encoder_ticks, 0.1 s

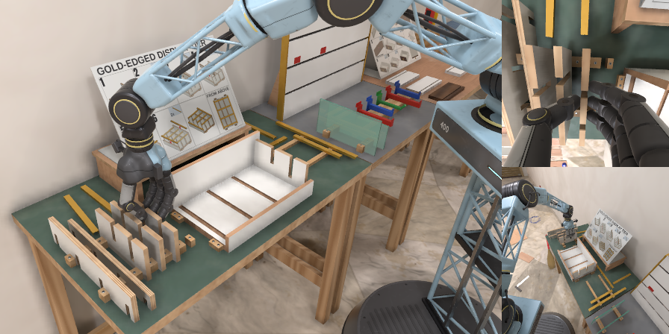R joints -8 61 -21 71 23 52 125, 887 -56 99, -1 -1 -100, -79 -61 1, 9, tips 0 -20 176, 30 13 178, 0 13 179, -30 13 179. Torso joints 587. Base. Camera 794 799 768, -15 -82 -55, -99 15 3
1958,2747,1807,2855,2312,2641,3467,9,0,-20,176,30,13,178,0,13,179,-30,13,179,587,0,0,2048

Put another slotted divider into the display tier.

1957,2745,1806,2856,2311,2642,3467,0,0,-6,170,30,7,175,0,6,175,-30,7,176,587,0,0,2048
